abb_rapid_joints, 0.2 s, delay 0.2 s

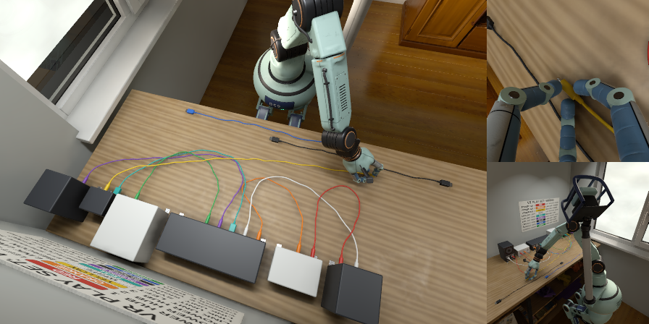R joints -32 20 111 57 34 69, 360 399 799, -5 63 -78, 5 -78 -63, 17, tips 0 -17 147, 15 8 147, -14 8 146. Torso joints 97. Base. Camera 796 126 1649, -38 -18 -91, -31 95 -6
MoveAbsJ [-32.3,20.2,110.5,57.3,33.6,69.1], vmax, fine, tool0;
g_MoveTo 17.3;
Set_thumb [0.0,-16.7,146.6];
Set_index [14.6,8.1,146.8];
Set_middle [-14.4,8.2,146.2];
Set_torso [96.7];
Set_base [0.0,0.0,0.0];

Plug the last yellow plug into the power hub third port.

MoveAbsJ [-32.2,20.6,110.7,58.1,33.3,68.1], vmax, fine, tool0;
g_MoveTo 14.0;
Set_thumb [0.0,-14.3,145.6];
Set_index [10.7,6.7,145.2];
Set_middle [-11.5,6.5,145.2];
